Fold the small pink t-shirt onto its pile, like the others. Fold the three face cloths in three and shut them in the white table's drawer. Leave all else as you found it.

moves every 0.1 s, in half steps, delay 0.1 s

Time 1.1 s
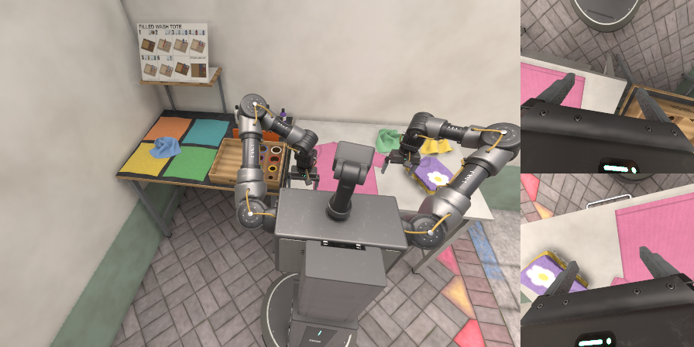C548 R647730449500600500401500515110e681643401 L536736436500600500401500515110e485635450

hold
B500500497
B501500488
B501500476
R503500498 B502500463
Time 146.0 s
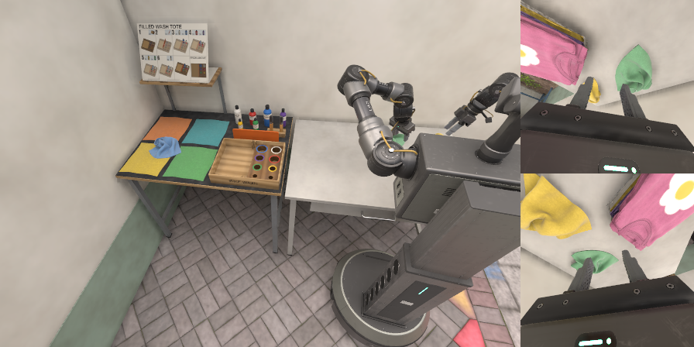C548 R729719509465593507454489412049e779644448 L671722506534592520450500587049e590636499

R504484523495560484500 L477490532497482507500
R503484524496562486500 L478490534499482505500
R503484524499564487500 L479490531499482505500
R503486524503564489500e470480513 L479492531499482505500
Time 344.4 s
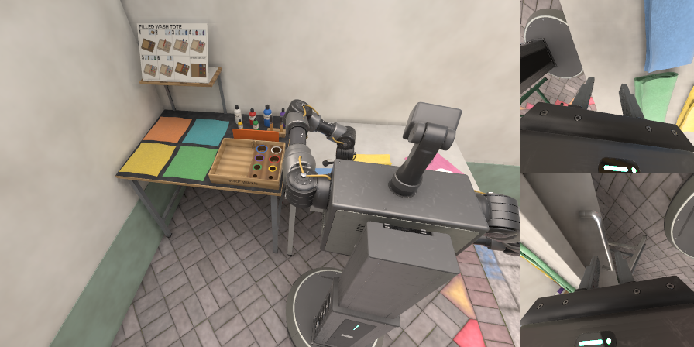C548 R640783418481577560486559420028e718723353 L590754452511599493553500585046e530656470

R495526515510504494500
R494524517
R494524517
R494524522
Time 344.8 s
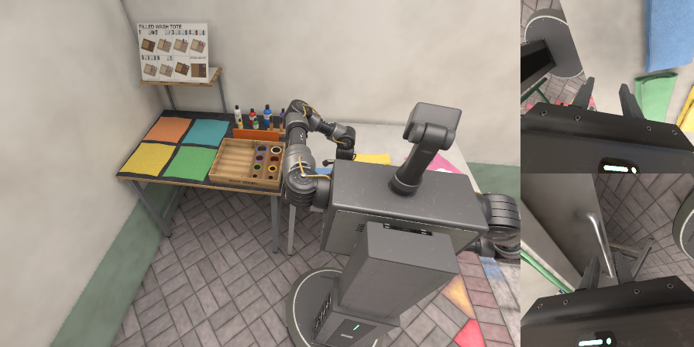C548 R639788421484575564486563423028e713728352 L590754452511599493553500585046e530656470

R494524522
R497518518
R497512511
R499506505
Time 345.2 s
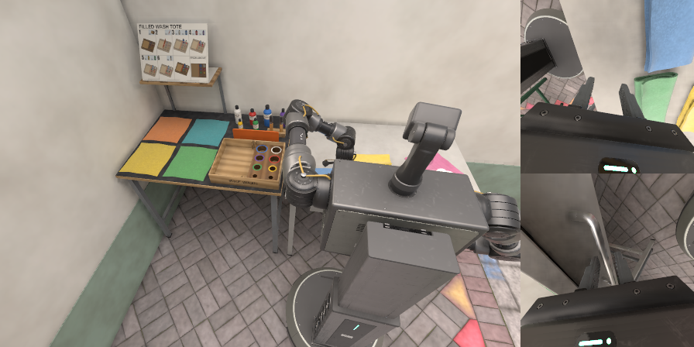C548 R638792425484575564486563423028e711729355 L590754452511599493553500585046e530656470

hold
R500500500
hold
R500500500500500500472
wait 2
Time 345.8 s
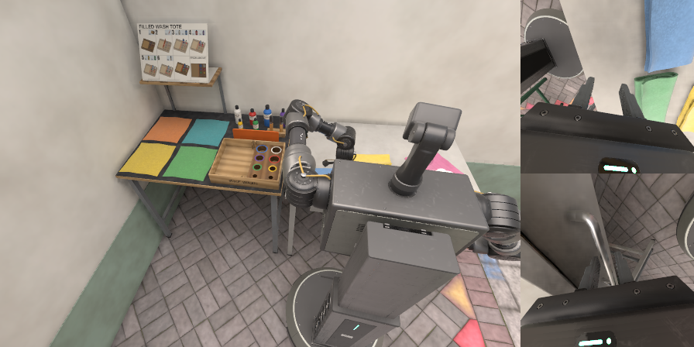C548 R638792425484575564486563423026e711729355 L590754452511599493553500585046e530656470

hold
hold
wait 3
R497504488
R496502481
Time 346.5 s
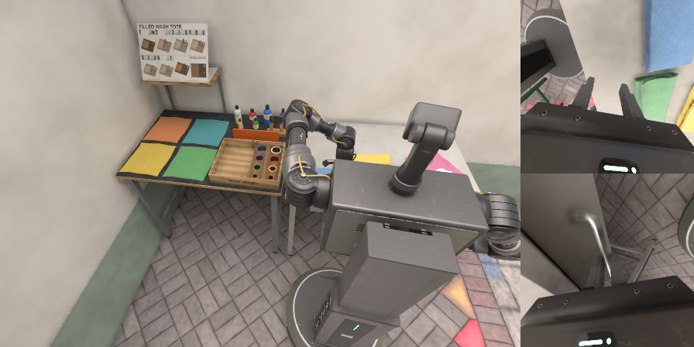C548 R638792426484575565486563424012e711729355 L590754452511599493553500585046e530656470

R495502475
R495502473
R495504473
R495504473
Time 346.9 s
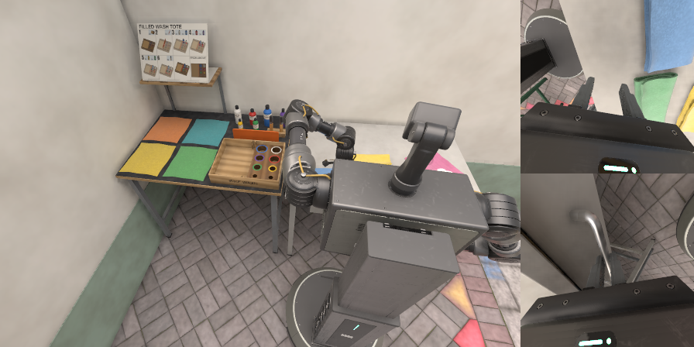C548 R638792422484574565486563424012e710730352 L590754452511599493553500585046e530656470

R495504473
R495504473
hold
hold
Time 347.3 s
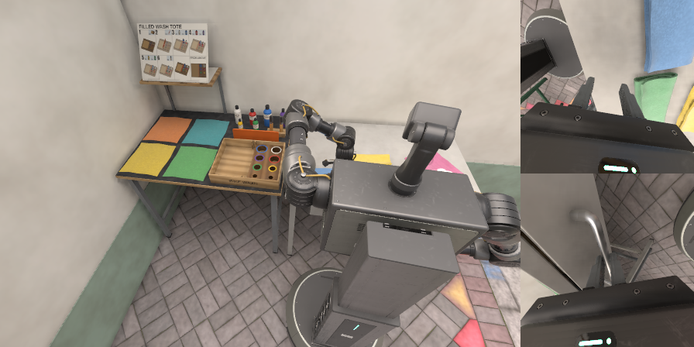C548 R637792419484574565486564424012e710731350 L590754452511599493553500585046e530656470

R498504489
hold
hold
R496504486
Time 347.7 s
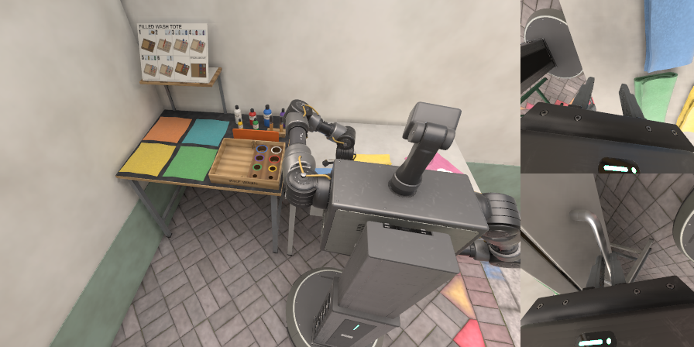C548 R637792419484574565486564424012e710731350 L590754452511599493553500585046e530656470

R496504481e502498499
R495504473
R494504466
R493504457
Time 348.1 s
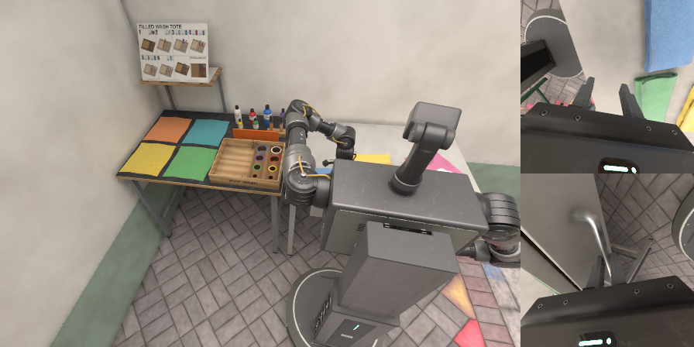C548 R637792417484574565486564424012e709732348 L590754452511599493553500585046e530656470

R492504451
R492504447
R489502443
R489502439
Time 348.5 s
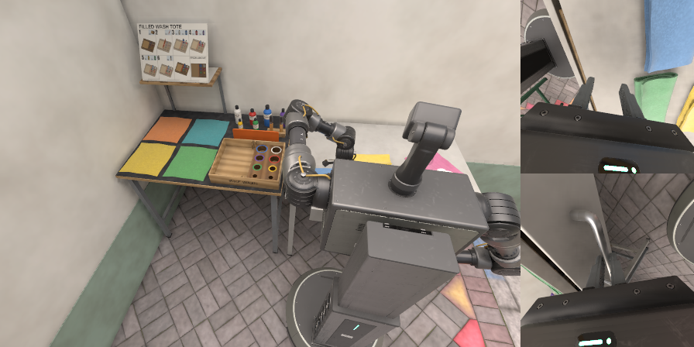C548 R635792408484574565486564424012e707733340 L590754452511599493553500585046e530656470

R489502439
R488502437
R489502439
R490502441e493500465
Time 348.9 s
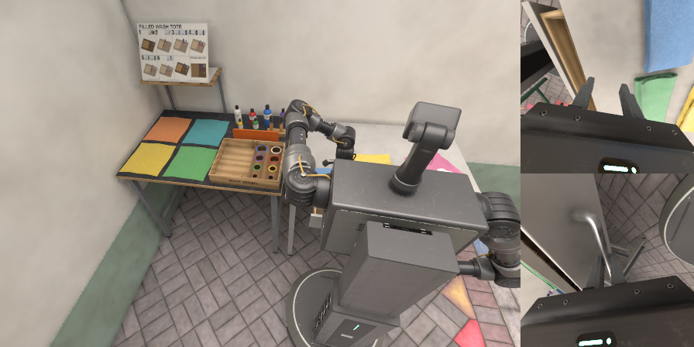C548 R633792398484574565486564424012e704735331 L590754452511599493553500585046e530656470

R491502442e495498468
R490502445
R493502449
R494502455
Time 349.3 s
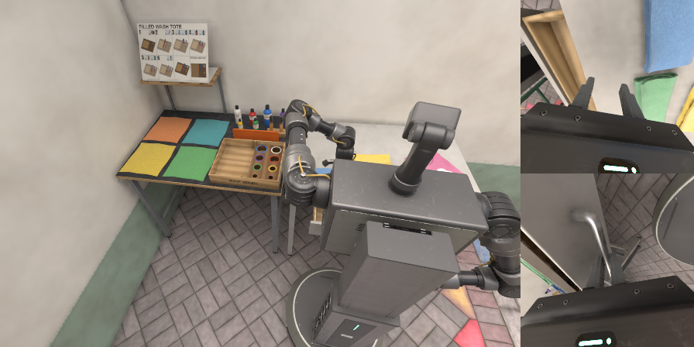C548 R631792388484574565486564424012e701734325 L590754452511599493553500585046e530656470

R495502461
R497502472
R498504478
hold
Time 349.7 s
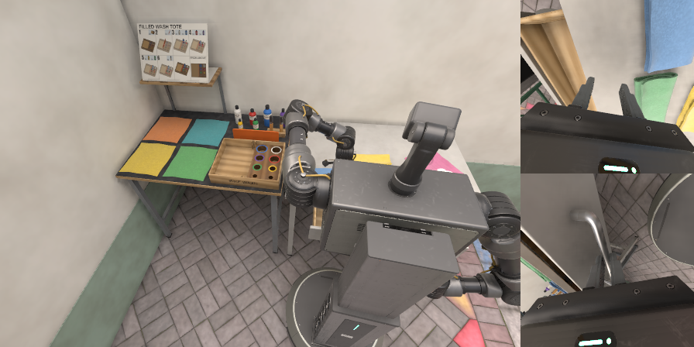C548 R630792382484574565486564424012e701734321 L590754452511599493553500585046e530656470

hold
hold
R499504487
R499504482
R498504473
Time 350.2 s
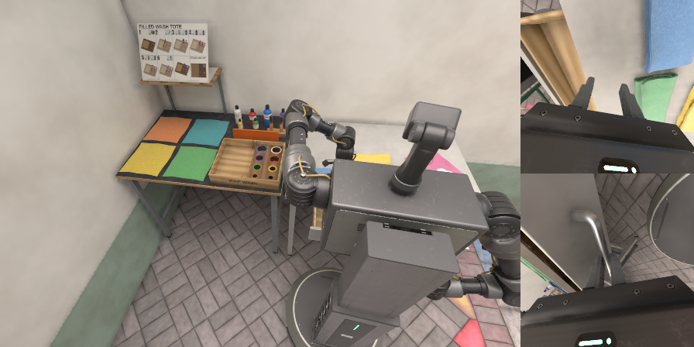C548 R630792382484574565486564424012e700734320 L590754452511599493553500585046e530656470

R497502467
R495504461
R495504461
R494504459
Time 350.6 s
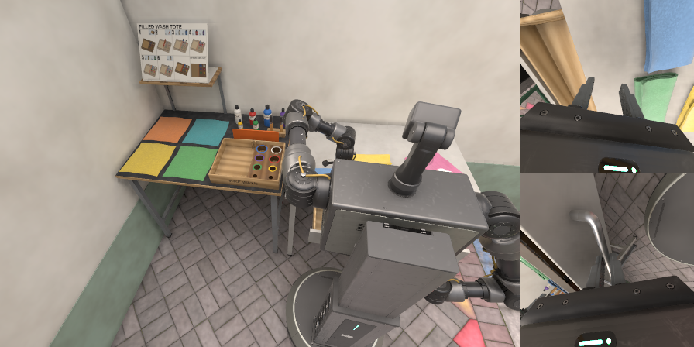C548 R629792377484574565486564424012e699733316 L590754452511599493553500585046e530656470

R494504459
R495502461
R496502465
R497502472e500492477
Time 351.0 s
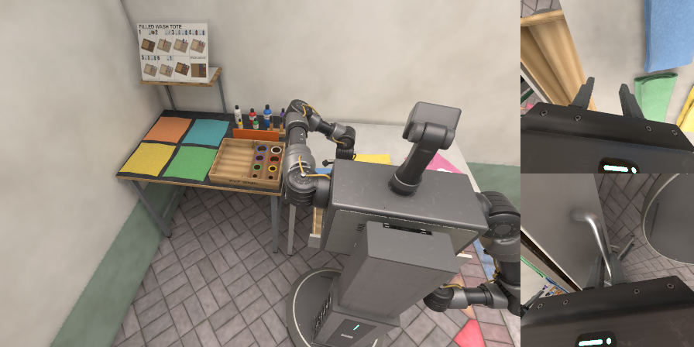C548 R628792371484574565486564424012e698732312 L590754452511599493553500585046e530656470

R498502478e500490477
Re502492485
hold
hold
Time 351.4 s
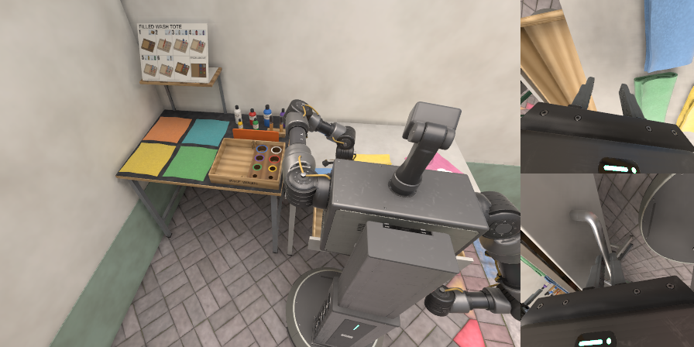C548 R628792368484574565486564424012e698731309 L590754452511599493553500585046e530656470

R502502492498498501510
R501502495498498501516
R502502496
hold
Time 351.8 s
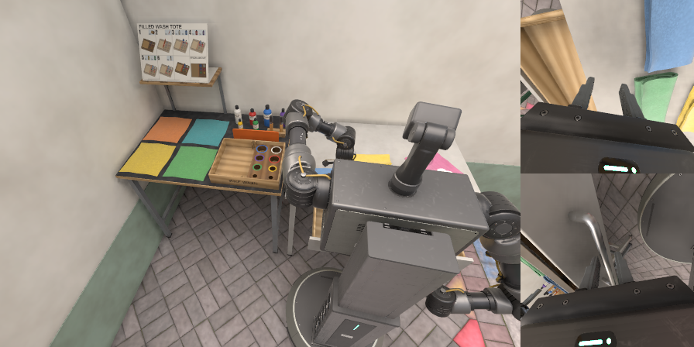C548 R628792368483574565486563424028e698731309 L590754452511599493553500585046e530656470

R501494495
R501484483
R503472470e498482462
R506466464e500472449
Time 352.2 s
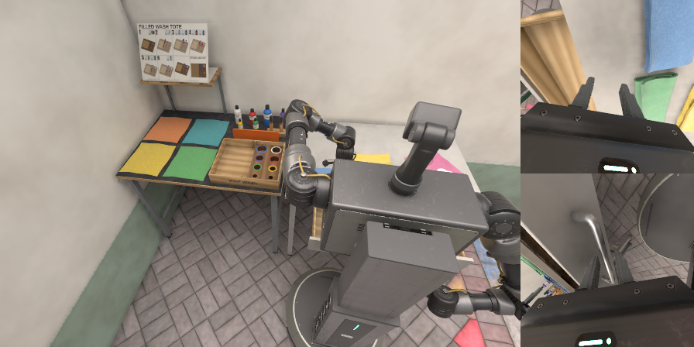C548 R628789365483575564487563423028e699729306 L590754452511599493553500585046e530656470

R508462467
R513460476
R523464488
R535466500499500503503
